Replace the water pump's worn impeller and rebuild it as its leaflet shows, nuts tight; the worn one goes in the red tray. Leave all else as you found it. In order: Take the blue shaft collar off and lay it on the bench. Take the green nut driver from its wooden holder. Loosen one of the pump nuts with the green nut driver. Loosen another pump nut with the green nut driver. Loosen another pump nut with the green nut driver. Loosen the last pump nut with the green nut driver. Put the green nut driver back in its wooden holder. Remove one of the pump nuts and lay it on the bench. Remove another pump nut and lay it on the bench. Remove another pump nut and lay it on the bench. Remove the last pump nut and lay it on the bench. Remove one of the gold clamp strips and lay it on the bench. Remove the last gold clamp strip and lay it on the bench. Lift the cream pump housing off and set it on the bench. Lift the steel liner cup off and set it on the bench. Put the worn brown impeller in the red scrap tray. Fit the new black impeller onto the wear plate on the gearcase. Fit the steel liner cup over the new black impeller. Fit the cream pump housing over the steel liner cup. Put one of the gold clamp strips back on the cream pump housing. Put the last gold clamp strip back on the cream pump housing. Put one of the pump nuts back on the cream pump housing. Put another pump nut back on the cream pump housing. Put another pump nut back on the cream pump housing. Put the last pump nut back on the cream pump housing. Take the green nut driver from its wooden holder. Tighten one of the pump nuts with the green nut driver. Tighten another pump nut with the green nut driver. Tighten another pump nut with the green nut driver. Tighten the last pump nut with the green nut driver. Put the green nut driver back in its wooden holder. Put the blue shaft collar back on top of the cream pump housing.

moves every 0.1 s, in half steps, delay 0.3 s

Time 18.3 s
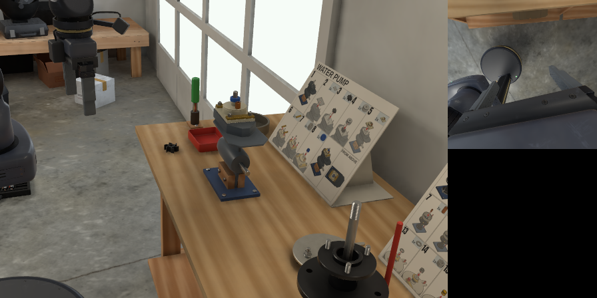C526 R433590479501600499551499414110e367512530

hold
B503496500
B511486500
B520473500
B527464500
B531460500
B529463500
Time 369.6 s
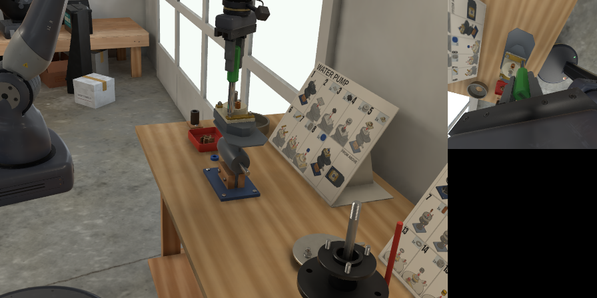C526 R508590547500600500454500411026e424523537

R498498500500382500500
R498498498500382500500
R498498500500382500500
R498498500502384500500
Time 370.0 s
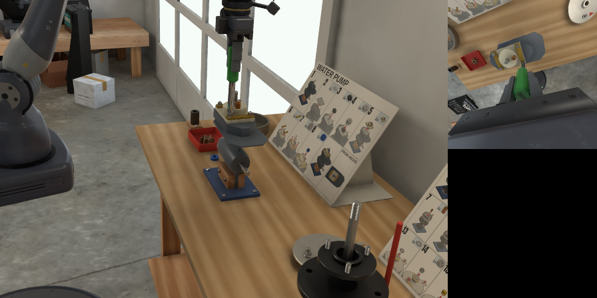C526 R508590547500600500540500408026e424522537

R498498500502384500500
R496498499500382500500
R496498499500380500500
R498498498500380500500
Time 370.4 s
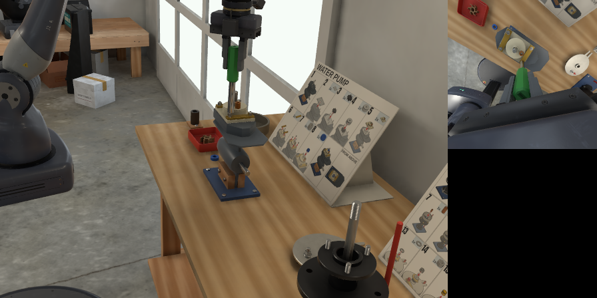C526 R508590548500600500596500472026e424522537

R498498498502388500500
R498498498502432500500
R498498498500474500500
hold
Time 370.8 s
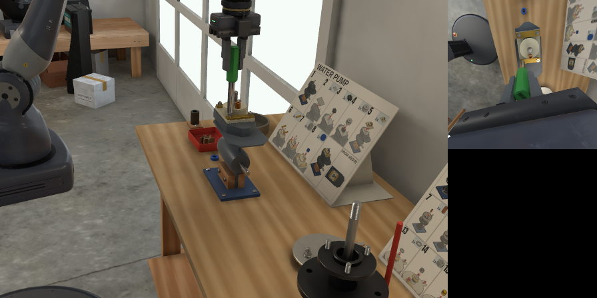C526 R507590547500600500582500557026e424522537

hold
hold
R498502498
R498508498
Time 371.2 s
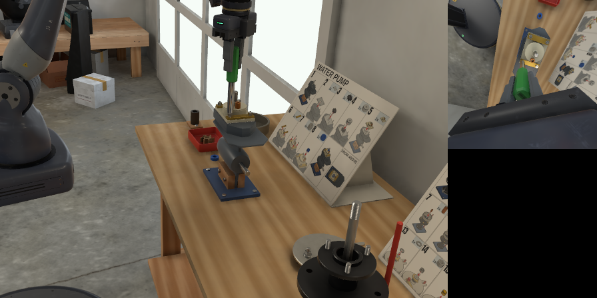C526 R507590547500600500561500579026e423522537

R500510500500508500500
R500506500500550500500
R498502500500594500500
R498500500500614500500
R500500500500616500500
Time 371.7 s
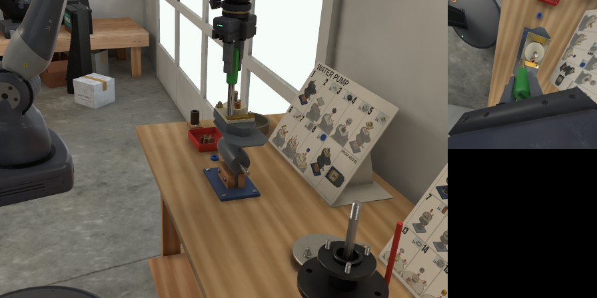C526 R507592547500600500563500578026e424522537

R500498500500618500500
R500498500500618500500
R500498500498620500500
R500498500500620500500
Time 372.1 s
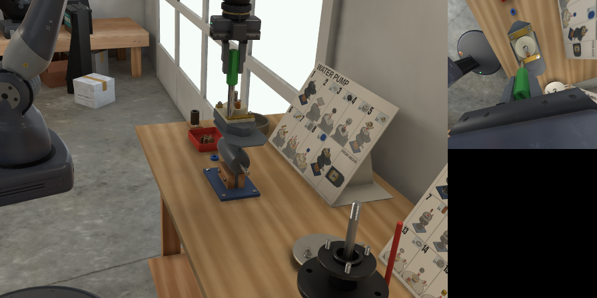C526 R507592547500600500599500512026e424522537

R500498498500620498500
R500498498500620498500
R500498498500618500500
R500498498500616500500
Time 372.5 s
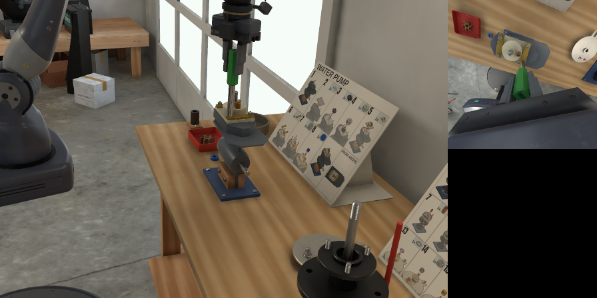C526 R508592547500600500572500431026e424523537

R498498498500620498500
R498498498498618498500
R498498498498618498500
R498498498500620500500
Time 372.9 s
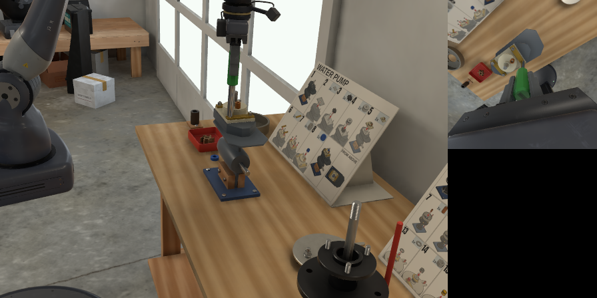C526 R508592547500600500492500400026e424523537

R498498498500620498500
R498498498498618500500
R498498498498620500500
R498498498498620498500
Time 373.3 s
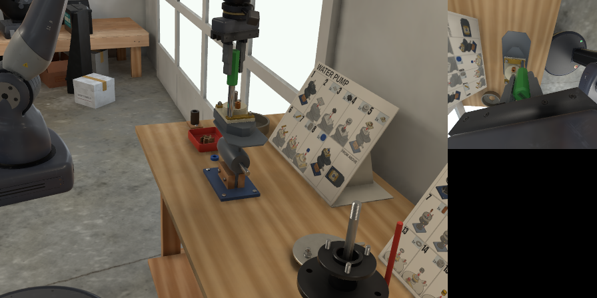C526 R508592547500600500417500444026e424522537

R496498499498618498500
R498498500498618498500
R498498500498620500500
R498498500498610500500
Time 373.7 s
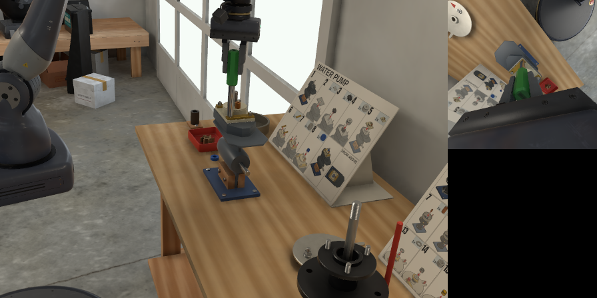C526 R508592547500600500404500528026e424522537

R498492498500566500500
R498484498500512500500
R498486498500450500500
R500492500500404500500
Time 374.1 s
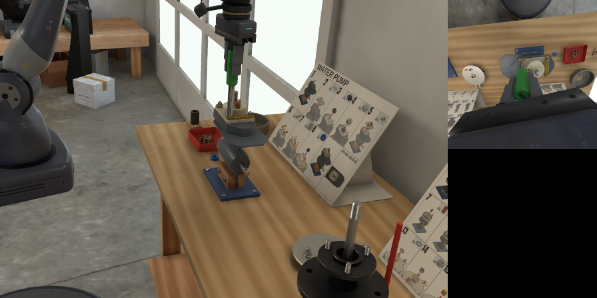C526 R507592547500600500459500591026e424522537

R500498498502386500500
R500498498502382500500
R498498498502382500500
R500498500502384500500
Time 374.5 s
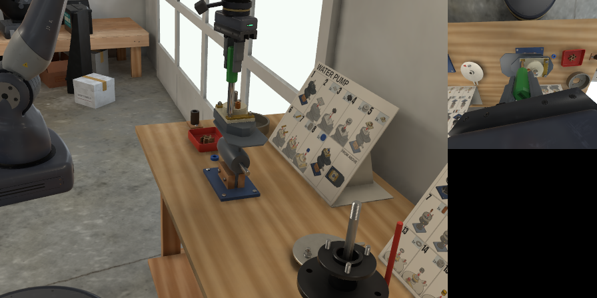C526 R507590547500600499436500577026e424522537

R500498500500382502500
R500498500500380502500
R498498500502380500500
R498498498502382500500
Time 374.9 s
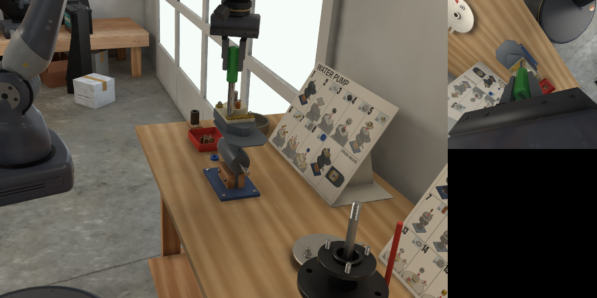C526 R508590547500600500400500501026e424522537

R500498500502382500500
R500498500500384500500
R498498500500382500500
R498498500500382500500
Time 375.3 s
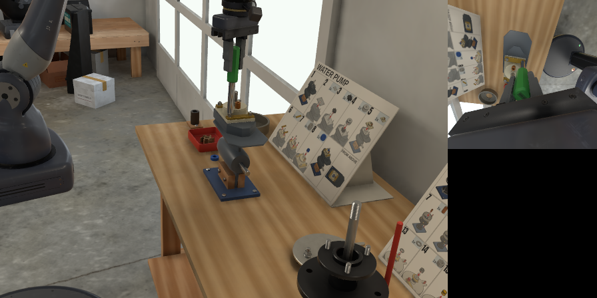C526 R508590547500600500429500430026e424522537

R498498500502384502500
R498498500502382502500
R498498500500382500500
R496498501500382500500
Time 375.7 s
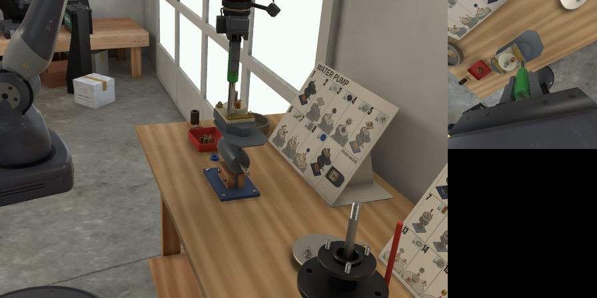C526 R508590547500600500519500402026e424522537

R496498501502380500500
R498498498502382500500
R498498498502382500500
R498498498500382500500
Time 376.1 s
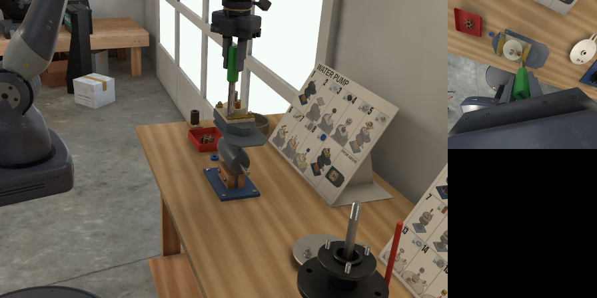C526 R508590548500600500588500452026e424522537

R498498498500382500500
R498498498502390500500
R498498498502430500500
R498498498500474500500
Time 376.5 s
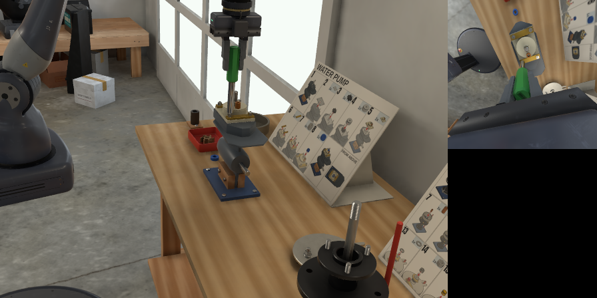C526 R507590547500600500593500537026e424522537

R498498500
hold
hold
R500500498
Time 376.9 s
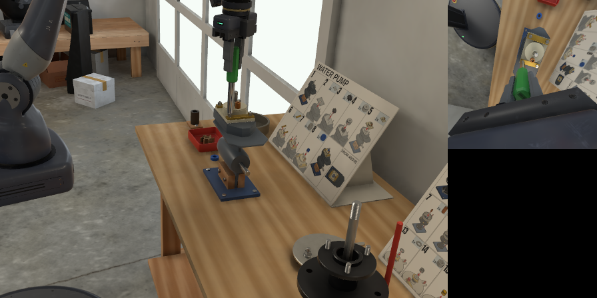C526 R507590547500600500561500579026e424522537

R500502498
R498508500
R498510500500508500500
R498506500500548500500
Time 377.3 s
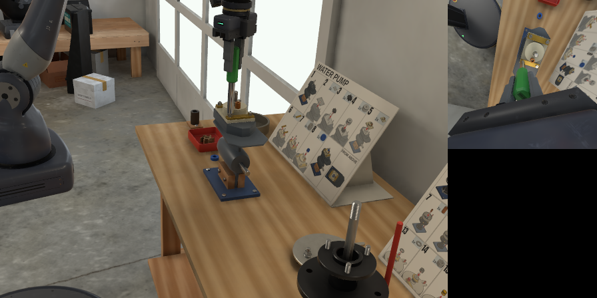C526 R507590547500600500561500579026e424522537

R498502500500592500500
R498500500500614498500
R500500500500618500500
R500498500500618500500
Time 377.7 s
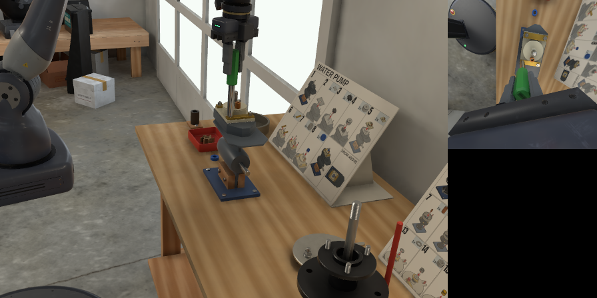C526 R507592547500600500579500562026e424522537

R500498500500618500500
R500498498500618498500
R500498498500618500500
R500498498500618500500
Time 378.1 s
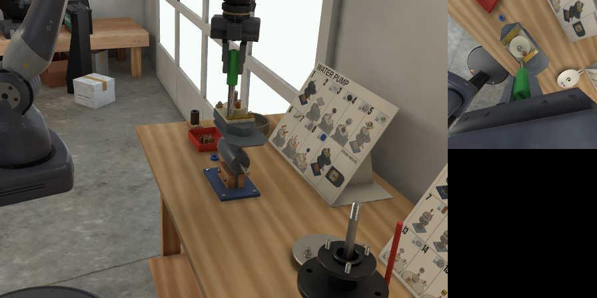C526 R508592547500600500598500478026e424522537

R500498498498618500500
R498498498498618498500
R498498498498618498500
R498498498500618498500
